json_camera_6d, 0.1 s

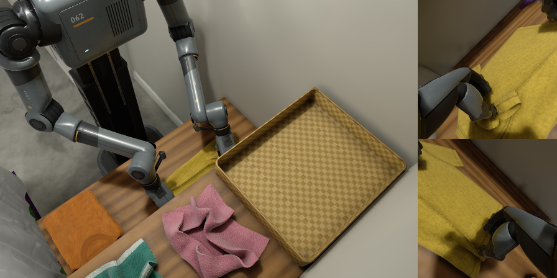R -163 224 1226, -16 36 92, 69 71 -16, 36, tips 17 21 124, 26 73 125, 6 73 125, -15 73 121. L 60 86 1331, -2 51 86, -46 -77 44, 34, tips 17 -22 124, 26 -72 125, 6 -72 124, -15 -72 121. Base. Camera 2010, 2 -49 -87
{"right": {"position": [-0.163, 0.224, 1.226], "rotation": [0.711, -0.604, 0.360, 0.686, 0.709, -0.164], "gripper": 0.036, "thumb": [0.017, 0.021, 0.124], "index": [0.026, 0.073, 0.125], "middle": [0.006, 0.073, 0.125], "ring": [-0.015, 0.073, 0.121]}, "left": {"position": [0.060, 0.086, 1.331], "rotation": [-0.887, 0.388, -0.248, -0.461, -0.769, 0.444], "gripper": 0.034, "thumb": [0.017, -0.022, 0.124], "index": [0.026, -0.072, 0.125], "middle": [0.006, -0.072, 0.124], "ring": [-0.015, -0.072, 0.121]}, "base": [0.000, 0.000, 0.000]}

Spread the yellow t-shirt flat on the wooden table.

{"right": {"position": [-0.157, 0.227, 1.219], "rotation": [0.711, -0.605, 0.358, 0.692, 0.692, -0.205], "gripper": 0.036, "thumb": [0.017, 0.020, 0.124], "index": [0.026, 0.072, 0.124], "middle": [0.006, 0.072, 0.125], "ring": [-0.015, 0.073, 0.121]}, "left": {"position": [0.064, 0.092, 1.328], "rotation": [-0.887, 0.385, -0.254, -0.461, -0.759, 0.460], "gripper": 0.034, "thumb": [0.017, -0.021, 0.124], "index": [0.026, -0.072, 0.125], "middle": [0.006, -0.072, 0.124], "ring": [-0.015, -0.072, 0.121]}, "base": [0.000, 0.000, 0.000]}
